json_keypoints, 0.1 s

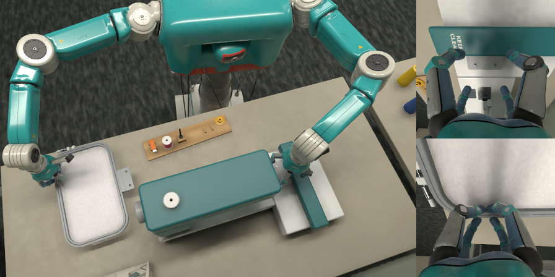R 455 -623 69, -1 -2 -100, 84 -54 0, 17, tips 0 -11 122, 12 0 122, 0 20 122, -20 0 122. L 539 149 138, 0 1 -100, 57 82 0, 88, tips 0 51 123, 51 0 123, 0 -51 123, -51 0 123. Base. Camera 775 -164 1066, -37 7 -93, 12 99 2
{"right": {"points": [456.3, -620.5, 188.9, 439.4, -612.5, 69.0, 470.4, -632.6, 69.0], "thumb": [0.0, -10.7, 121.9], "index": [11.8, 0.0, 122.2], "middle": [0.0, 19.7, 122.0], "ring": [-20.1, 0.0, 122.4]}, "left": {"points": [539.8, 148.6, 257.6, 570.2, 193.6, 137.7, 508.4, 104.7, 137.5], "thumb": [0.0, 51.0, 123.0], "index": [51.4, 0.0, 122.9], "middle": [0.0, -50.7, 122.9], "ring": [-51.2, 0.0, 123.2]}, "base": [0.0, 0.0, 0.000]}

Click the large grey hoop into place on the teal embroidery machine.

{"right": {"points": [426.5, -612.3, 200.5, 416.0, -607.8, 80.5, 435.0, -619.2, 80.5], "thumb": [0.0, 14.3, 102.9], "index": [-24.1, 0.0, 90.0], "middle": [0.0, -17.7, 92.5], "ring": [18.9, 1.0, 93.4]}, "left": {"points": [539.7, 149.0, 260.1, 563.7, 184.7, 140.2, 514.9, 114.4, 140.0], "thumb": [0.0, 40.8, 123.0], "index": [39.3, 0.0, 122.9], "middle": [0.0, -38.4, 122.9], "ring": [-39.9, 0.0, 123.2]}}
